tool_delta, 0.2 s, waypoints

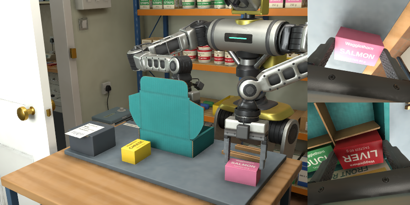R 84 433 1140, 2 99 -15, 80 -10 -59, 87. L 238 461 928, -5 99 -10, 88 0 -48, 87. Base. Camera 1390, -1 29 96, 100 4 0

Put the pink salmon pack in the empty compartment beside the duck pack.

R501498509500500500496 L500500500500500500497 B500500500
